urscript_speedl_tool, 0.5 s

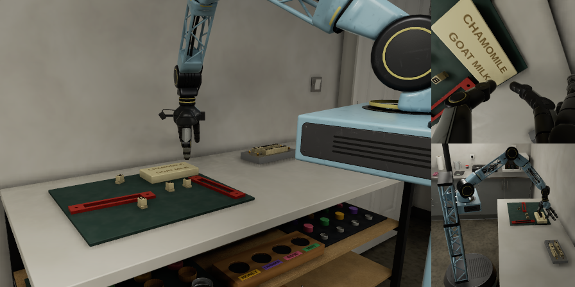R -100 307 1261, 0 100 6, -1 -6 100, 27, tips 0 -26 176, 30 124 157, 0 24 178, -30 125 157. Base. Camera 395, 0 21 98, 100 -2 0

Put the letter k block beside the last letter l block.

speedl(in_tool([0.241, -0.159, 0.013, 0.00, -0.03, 0.48]), a=5)
rq_move(211)
set_thumb([0.000, 0.000, 0.000])
set_index([0.000, 0.000, 0.000])
set_middle([0.000, 0.000, 0.000])
set_ring([0.000, 0.000, 0.000])
set_base([0.000, 0.000, 0.000])
